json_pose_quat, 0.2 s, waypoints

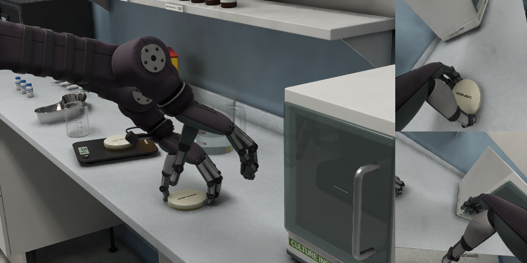R 520 -153 175, 0 0 -100, 94 -34 0, 114, tips 15 -24 137, 21 109 141, 4 109 141, -13 110 136, -28 111 118. L 624 97 14, 1 0 -100, -64 77 -1, 82, tips 15 6 140, 21 -90 140, 4 -91 140, -12 -86 136, -28 -89 121. Camera -95 -1064 622, 52 80 -31, 83 -56 -5
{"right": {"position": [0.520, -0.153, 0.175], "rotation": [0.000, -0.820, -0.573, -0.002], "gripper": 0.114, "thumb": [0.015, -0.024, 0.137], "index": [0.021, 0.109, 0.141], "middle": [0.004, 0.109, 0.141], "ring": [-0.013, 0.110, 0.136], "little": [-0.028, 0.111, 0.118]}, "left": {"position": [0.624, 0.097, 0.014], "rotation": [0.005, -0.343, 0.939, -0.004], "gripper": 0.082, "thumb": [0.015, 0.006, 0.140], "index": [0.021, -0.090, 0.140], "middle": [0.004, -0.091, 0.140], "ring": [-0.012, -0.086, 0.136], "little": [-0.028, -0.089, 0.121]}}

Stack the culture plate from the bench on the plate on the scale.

{"left": {"position": [0.623, 0.097, 0.015], "rotation": [0.003, -0.342, 0.940, -0.003], "gripper": 0.067, "thumb": [0.015, -0.013, 0.140], "index": [0.021, -0.077, 0.140], "middle": [0.004, -0.086, 0.140], "little": [-0.028, -0.090, 0.121]}}
